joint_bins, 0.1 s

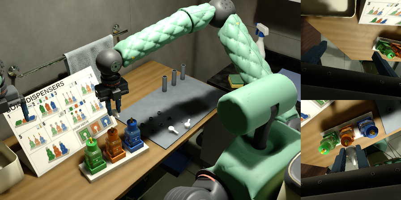R joints 128 9 -97 105 -54 81 -83, 537 208 1065, 1 0 -100, -12 -99 0, 24. L joints 137 76 -106 105 -71 115 -148, 598 557 1137, 0 0 -100, 0 -100 0, 110. Torso joints 459. Camera -268 643 1776, 64 -48 -59, -61 -80 -1

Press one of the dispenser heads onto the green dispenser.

127 119 130 119 128 130 123 1 128 128 128 128 128 128 128 255 128
